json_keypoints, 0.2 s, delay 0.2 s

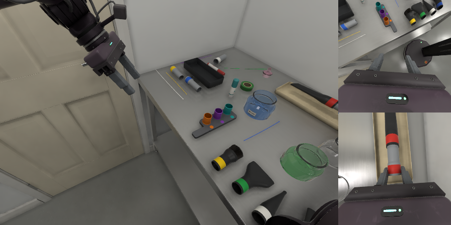R 347 -808 922, 51 3 -86, 30 -94 15, 34. L 504 -7 1105, -15 -47 -87, -96 29 0, 62. Base. Camera 132 -22 1364, 66 -16 -73, -24 -97 0
{"right": {"points": [286.0, -810.7, 1025.3, 339.2, -781.9, 918.1, 355.6, -833.2, 926.3]}, "left": {"points": [521.2, 49.8, 1209.6, 464.1, 5.1, 1105.5, 542.9, -18.9, 1105.2]}, "base": [0.0, 0.0, 0.000]}

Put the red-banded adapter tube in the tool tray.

{"right": {"points": [285.3, -810.4, 992.3, 344.5, -798.0, 888.2, 350.4, -816.9, 891.3]}, "left": {"points": [521.1, 49.7, 1209.6, 464.2, 4.9, 1105.5, 543.0, -19.1, 1105.3]}, "base": [-0.1, 0.0, 0.000]}
